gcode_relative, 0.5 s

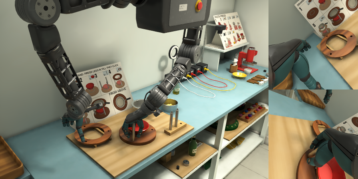R 32 184 841, 0 0 -100, 71 70 0, 32, tips 16 23 124, 23 69 125, 6 70 125, -10 40 64. L 123 434 920, 0 0 -100, -98 18 0, 96, tips 15 26 115, 21 -120 115, 4 -120 117, -13 -121 113. Base. Camera -708 892 1538, 66 -63 -41, -69 -73 2

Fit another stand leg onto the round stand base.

T1 G91 G1 X0.0 Y0.0 Z14.1 A0.0 B0.0 C0.0 S32.3
